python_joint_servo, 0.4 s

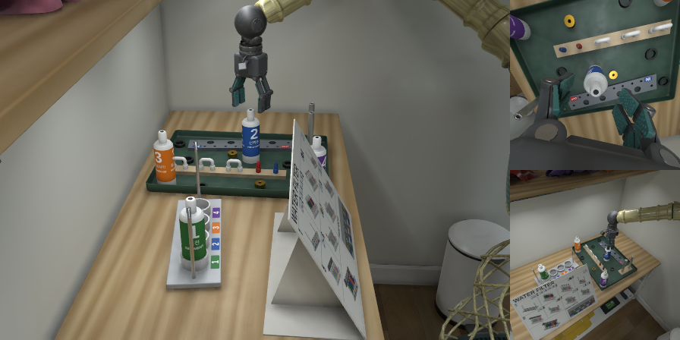R joints 134 43 31 92 -58 -67 -29, 793 -395 990, 0 -1 -100, 82 -58 0, 76. Torso joints 596. Base. Camera 814 1047 1557, -2 -88 -48, -100 2 0
arm.servo_j([2.336, 0.748, 0.539, 1.607, -1.011, -1.168, -0.502])
arm.gripper.move(0.076)
torso.move(0.596)
base.move(0.000, 0.000, 0.000)

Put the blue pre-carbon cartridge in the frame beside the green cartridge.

arm.servo_j([2.276, 0.747, 0.527, 1.615, -1.040, -1.099, -0.488])
